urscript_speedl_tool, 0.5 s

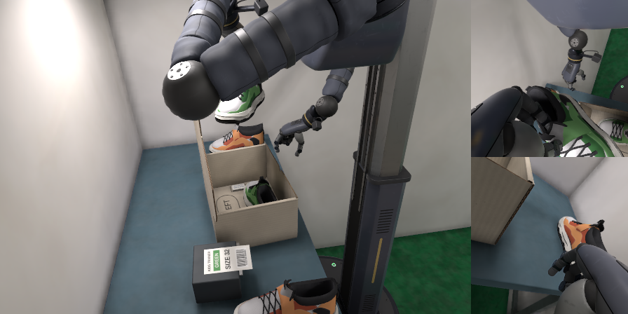R 138 664 1090, -13 99 4, -95 -14 28, 37, tips 15 11 124, 15 83 125, 6 44 74, -10 40 66, -21 39 59. L -12 285 880, -16 99 -7, -50 -14 -86, 4, tips 15 -33 124, 16 -59 125, 7 -45 63, -10 -43 56, -22 -42 51. Base. Camera 718, -4 53 85, 100 8 0

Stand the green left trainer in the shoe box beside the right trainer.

speedl(in_tool([-0.001, -0.001, 0.000, 0.00, 0.00, 0.00]), a=5) # right
rq_move(156) # right
set_thumb([0.000, 0.000, 0.000]) # right
set_index([0.000, 0.000, 0.000]) # right
set_middle([0.000, 0.000, 0.000]) # right
set_ring([0.000, 0.000, 0.000]) # right
set_little([0.000, 0.000, 0.000]) # right
speedl(in_tool([-0.001, -0.002, 0.001, 0.00, 0.00, 0.00]), a=5) # left
rq_move(255) # left
set_thumb([0.000, 0.000, 0.000]) # left
set_index([0.000, 0.000, 0.000]) # left
set_middle([0.000, 0.000, 0.000]) # left
set_ring([0.000, 0.000, 0.000]) # left
set_little([0.000, 0.000, 0.000]) # left
set_base([-0.012, -0.001, 0.256])
